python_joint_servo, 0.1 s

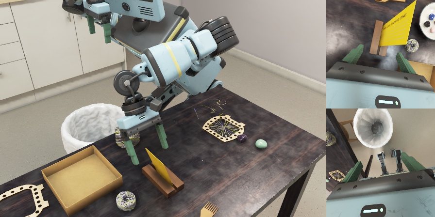R joints 166 -3 -69 72 -61 115 -92, 428 62 258, 0 0 -100, 0 -100 0, 110. L joints 17 135 16 96 100 -82 113, 543 529 75, 0 50 -87, 100 1 0, 94. Torso joints 141. Camera 891 1022 644, -51 -64 -57, -78 62 0
right.servo_j([2.901, -0.047, -1.210, 1.261, -1.062, 2.010, -1.609])
right.gripper.move(0.110)
left.servo_j([0.294, 2.348, 0.271, 1.669, 1.752, -1.433, 1.975])
left.gripper.move(0.094)
torso.move(0.141)

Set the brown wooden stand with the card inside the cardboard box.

left.servo_j([0.286, 2.336, 0.262, 1.685, 1.735, -1.415, 1.987])
left.gripper.move(0.083)
